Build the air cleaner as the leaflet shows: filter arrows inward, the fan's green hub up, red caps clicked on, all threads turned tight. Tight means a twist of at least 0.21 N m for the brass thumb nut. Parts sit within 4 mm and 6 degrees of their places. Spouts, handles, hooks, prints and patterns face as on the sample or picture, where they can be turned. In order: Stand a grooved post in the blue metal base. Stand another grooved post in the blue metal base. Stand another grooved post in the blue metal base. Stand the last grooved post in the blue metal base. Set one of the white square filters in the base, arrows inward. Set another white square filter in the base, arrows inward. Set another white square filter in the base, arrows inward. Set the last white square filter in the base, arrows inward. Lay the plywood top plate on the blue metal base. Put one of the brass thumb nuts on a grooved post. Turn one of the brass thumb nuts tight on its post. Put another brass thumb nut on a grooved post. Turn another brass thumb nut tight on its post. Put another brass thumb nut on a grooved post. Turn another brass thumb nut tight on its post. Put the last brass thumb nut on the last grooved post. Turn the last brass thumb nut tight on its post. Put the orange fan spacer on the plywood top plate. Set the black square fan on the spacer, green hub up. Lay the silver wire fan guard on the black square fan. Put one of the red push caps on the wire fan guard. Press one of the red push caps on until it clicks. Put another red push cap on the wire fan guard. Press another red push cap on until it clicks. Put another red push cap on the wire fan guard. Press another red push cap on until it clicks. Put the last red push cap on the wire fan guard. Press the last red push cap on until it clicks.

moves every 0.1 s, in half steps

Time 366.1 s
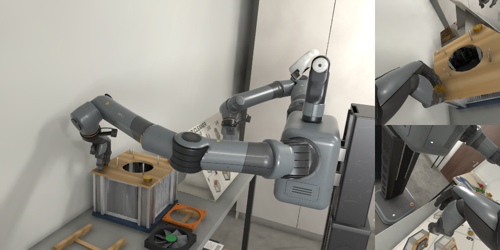C517 R557643594501600500497500400044t517516623i526577624m506577624r487540566e634570645 L434627531500600499496499400023t519474624i525435625m506434625r487458557e505586461

L502496499502410499500t499501500i500497500m500497500
L503496501502408499500t500502500i500497500m500496500
L502498504502410499500t500505500i501495500m500495500r500501504
L499500503503412501500t499504500m500497500r500501505
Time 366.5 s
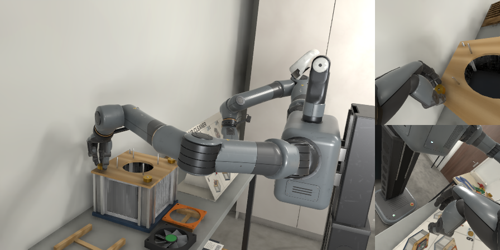C517 R557643594501600500497500400044t517516623i526577624m506577624r487540566e634570645 L435627531500600499560499420030t518476624i526431625m506430625r487458558e511580448

L499502503502410499500r500501505e505478497
L499500503502404499500i500499500r500501506
L499498503500400500500
L497500504500398500500r500500504
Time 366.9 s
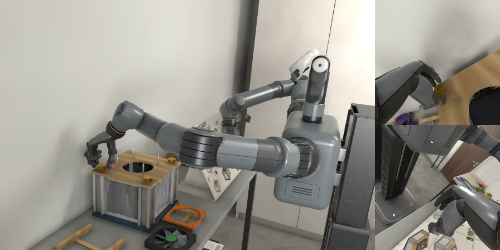C517 R557643594501600500497500400044t517516623i526577624m506577624r487540566e634570645 L434627531501600500595499470035t517479624i526427625m506428625r487460564e510577450

L497502504500398500500e477496573
L496504502500398500500r500500501
L498502501497398499500
L500504500499398498500e484510607
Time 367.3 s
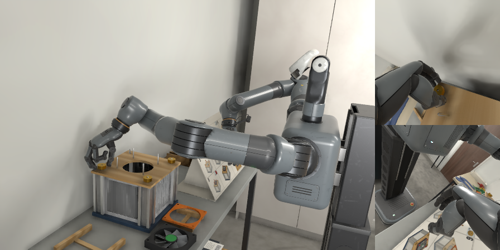C517 R557643594501600500497500400044t517516623i526577624m506577624r487540566e634570645 L434627532500600501585500552035t517479624i526427625m506428625r487460567e506577467

L502504499499420498500
L502502499497462499500
L502500499
L503498496500498500500
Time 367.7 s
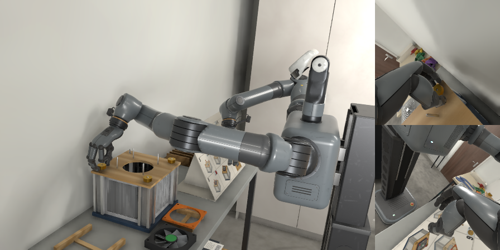C517 R557643594501600500497500400044t517516623i526577624m506577624r487540566e634570645 L434628532500600500562500579035t517479624i526427625m506428625r487460567e505578478

L501500497
hold
L500502504499502498500t500493500i499506500m500506500
hold
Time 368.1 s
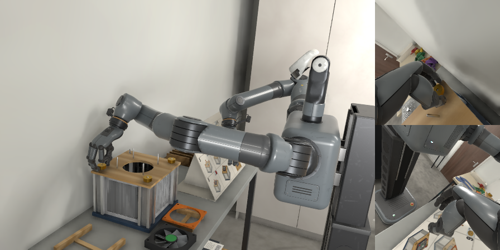C517 R557643594501600500497500400044t517516623i526577624m506577624r487540566e634570645 L434628532500600500562500579033t517478624i526428625m506429625r487460567e505578478

L500498500500502500500i499507500m500506500
Lt500495499i499507499m500500499
L502500499500502500500t500499499i499507499
L502500499500502500500t500498499i500502499m500502499
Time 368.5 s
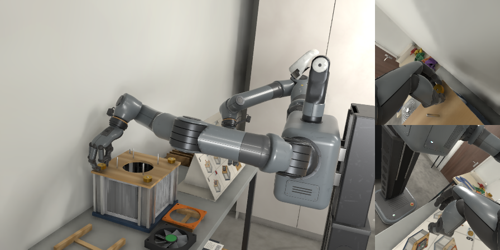C517 R557643594501600500497500400044t517516623i526577624m506577624r487540566e634570645 L434628532500600500563500578023t517473624i525436625m506432625r487460567e505578478

L502500499500524500500t500494498i500503499m500505499r500500499
L503500501500560500500t500489498i500504499m500506499r500500497
L502498499500586500500t500492498e512484413
L504498498500598500500t500492499r500500497
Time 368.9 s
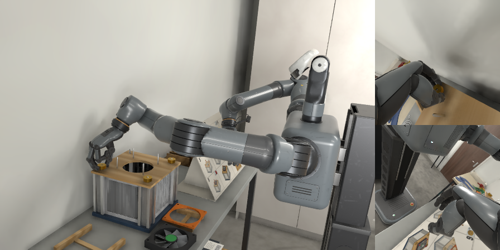C517 R557643594501600500497500400044t517516623i526577624m506577624r487540566e634570645 L434628532500600499583500556021t517472623i525436625m506433625r487460565e506577467

L504498498502600499500t500490498i500505499m500505499r500500497
L501498497502600499500t500489497m500506498r500500497
L502500495501600502500t500488497i500506498m500507498r500500497e522502434
L502500495501600502500r500500497
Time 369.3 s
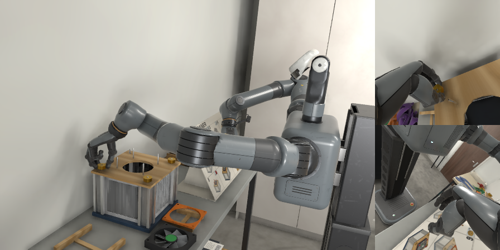C517 R557643594501600500497500400044t517516623i526577624m506577624r487540566e634570645 L435628532500600499597500475020t518471624i525436625m506434625r487460561e510577450

L500498496502598499500
L497498495502592499500r500499497
L497498495500588500500
L496498497500586500500e482534528
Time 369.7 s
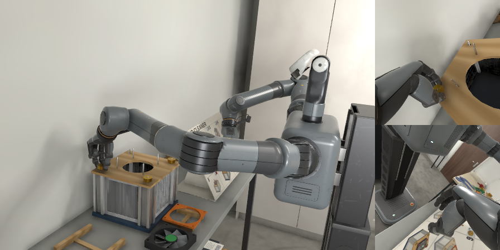C517 R557643594501600500497500400044t517516623i526577624m506577624r487540566e634570645 L435628531500600499557499418020t518471624i525436625m506434625r487459558e511580447

L496498497502586499500
L496498495501590497500t498489497r500499499
L494498496499590498500
L497498499500564500500
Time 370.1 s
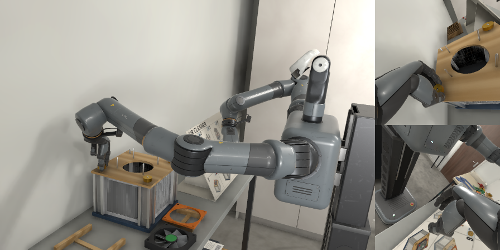C517 R557643594501600500497500400044t517516623i526577624m506577624r487540566e634569645 L435628531500600500503500400020t518471624i525436625m506434625r487458557e505586462

L498498501502528499500
hold
hold
Lt498490497r500499500
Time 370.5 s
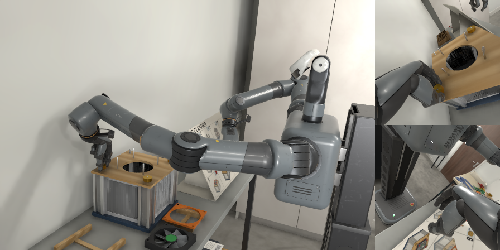C517 R557643594501600500498500400044t517516623i526577624m506577624r487540566e634570645 L435628531500600501482501402020t518472624i525436625m506434625r486458556e504587467

L496496502500488500500t499495499i500502500m500503499
L496494502500454500500t501500500i500499500m500499500r500501500
L496494500500422500500t500501500r500501500e520482415
L498494501502408499500t500501500i500498500m500498500
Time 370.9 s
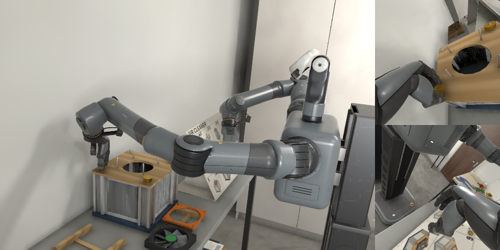C517 R557643594501600500497500400044t517516623i526577624m506577624r487540566e634570645 L434627531500600499513499401024t519474624i525434625m506433625r487458556e507585456

L501496502502406499500t500501500i500499500m500498500
L501498502502408499500t500503500i500497500m500496500
L501500502502410499500t499505499i501495499m500495499r500501504
L502500504502406499500t499505499r500501505
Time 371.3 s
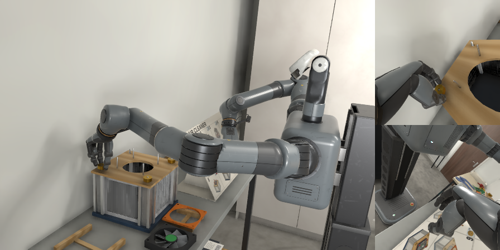C517 R557643594501600500497500400044t517516623i526577624m506577624r487540566e634570645 L434627531500600499573499432030t518477624i526431625m506429625r487458557e511580447

L501502502502402499500t499502500i500497500m500498500r500501505e495484518
L499500503500400500500r500501506
L497500504500398500500r500501505
L496502502500398500500m500501500r500500504
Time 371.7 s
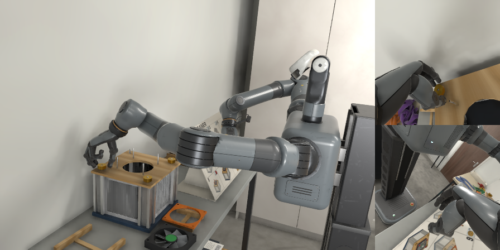C517 R557643594501600500498500400044t517516623i526577624m506577624r487540566e634570645 L435627532501600500599499490036t517479624i526428625m506427625r487460563e509578454

L497504499500398500500e478502584
L497504499499398498500r500500501
L498502501499398498500
L503504501497424499500e494506585
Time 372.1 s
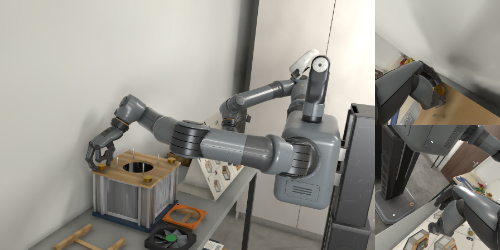C517 R557643594501600500497500400044t517516623i526577624m506577624r487540566e634570645 L434627531500600501579499561035t517479624i526428625m506428625r487460566e505579473

L503502501497466499500
L504500498499492498500
L502500495
Lt500498500i500501500m500501500
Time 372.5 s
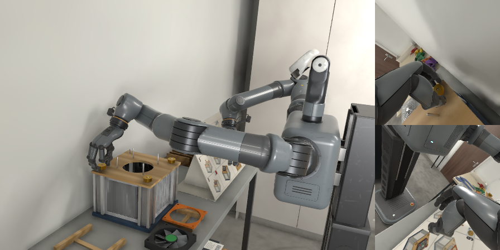C517 R557643594501600500497500400044t517516623i526577624m506577624r487540566e634570645 L434628531500600500562500579035t517479624i526428625m506428625r487460566e505579478

Lt500494500i499506500m500505500
L500502504
L501500502500502500500t500494500i499506500m500505500
Lt500495500i499506500m500506500
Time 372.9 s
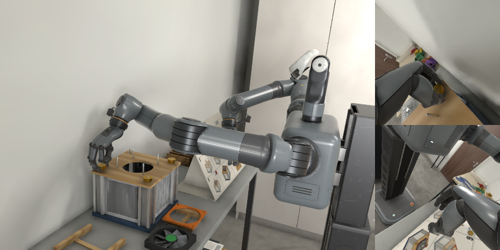C517 R557643594501600500497500400044t517516623i526577624m506577624r487540566e634570645 L434628532500600500562500578024t517473624i525433625m506432625r487460566e505579478

L502500499500502500500t499500500i499506500m500501500
Lt500498499i500502499m500502499
L500500500500526500500t500493498i500503499m500503498r500500499
L503500501500564500500t501488497i500504498m500505498r500500497
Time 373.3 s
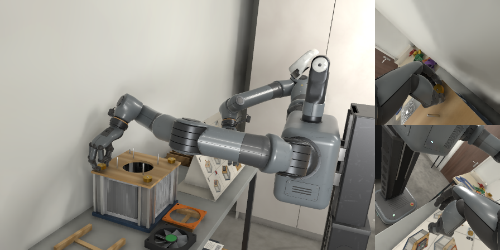C517 R557643594501600500497500400044t517516623i526577624m506577624r487540566e634570645 L434628532500600500565500576023t517473624i525435625m506433625r487460566e505579475

L504500498500590500500t501487497i500506499m500506498
L503498496500598500500i500506498r500500497e516492408
L501498497500600500500t500488497r500500497
L501500497500600500500m500506498r500500497
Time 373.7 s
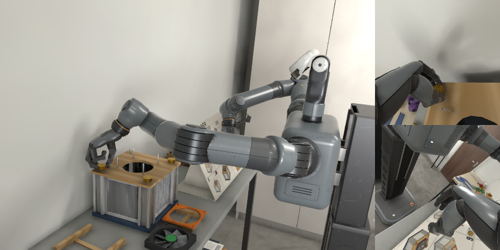C517 R557643594501600500497500400044t517516623i526577624m506577624r487540566e634569645 L434628532500600499599500511020t518472624i525436625m506434625r487460563e508578457

L502498495502600499500r500500497e523500436
L500498496502600499500
L500498496503596501500t499489497r500499497
L497498495501592502500
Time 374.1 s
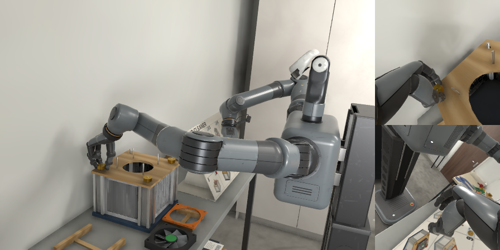C517 R557643594501600500497500400044t517516623i526577624m506577624r487540566e634570645 L435628532501600499580499440020t518471624i525436624m506434625r487460559e511579447

L496498495500590500500
L496498497500588500500r500499499
L496498495502590499500e478538551
L494498496502592499500
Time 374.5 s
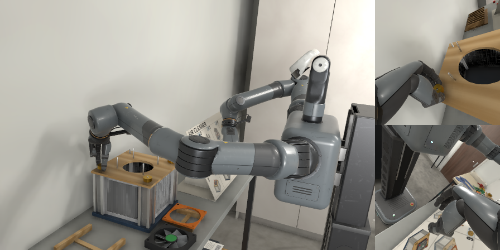C517 R557643594501600500497500400044t517516623i526577624m506577624r487540566e634570645 L435628531500600499525499403020t518471624i525436624m506434625r487458557e508585453

L495498498499588498500r500499499
L496498500500558500500
L498498501502522499500
L498498501
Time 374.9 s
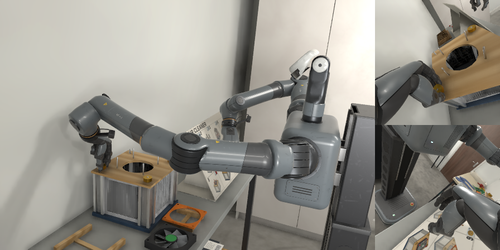C517 R557643594501600500498500400044t517516623i526577624m506577624r487540566e634570645 L435628531500600500482500402020t518472624i525435624m506434625r486457557e504588466

hold
R500500500 Lt498491498i500505499m500505498
L496498502499498498500t499497499i500502499m500502499
L496496502499492498500t500501500i500499500m500499500
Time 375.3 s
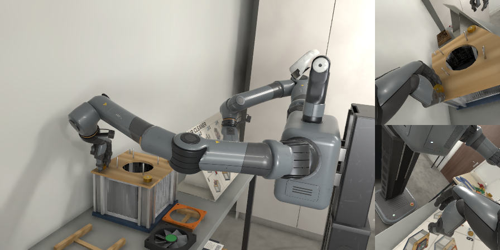C517 R557643594501600500498500400044t517516623i526577624m506577624r487540566e634570645 L435628531500600500482500402021t518472624i525435625m506434625r486457557e504587467

L496494502500460500500t500501500i500499500m500499500
L498494501500424500500t500501500i500498500m500498500e520484411
L502496499502408499500t500501500i500498500m500497500
L503496501502408499500t500504500i500495500m500495500r500500501
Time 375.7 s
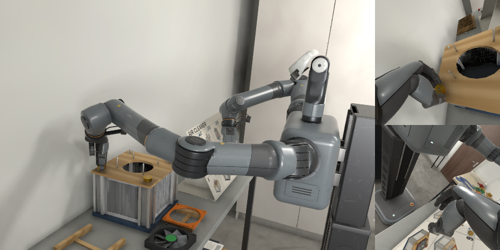C517 R557643594501600500497500400044t517516623i526577624m506577624r487540566e634570645 L434627531500600499520499402026t518475624i525432625m506432625r486457557e508585453

L504498503502410499500t499504500i500495500r500501505
L502500504502410499500r500503506
L500502504500406500500i500499500r500502507
L499500503500402500500r500501505
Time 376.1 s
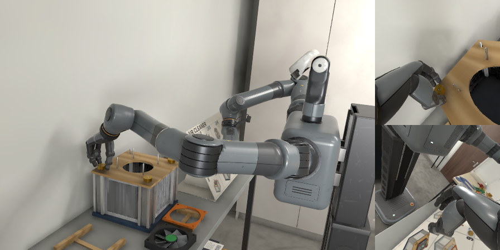C517 R557643594501600500497500400044t517516623i526577624m506577624r487540566e634570645 L434627531501600499583499445034t517478624i526427625m506428625r487460562e511580447

L499500503501400502500r500500504e486494535
L499500503501398502500
L496500502500398500500e478496570
L496502502499398498500
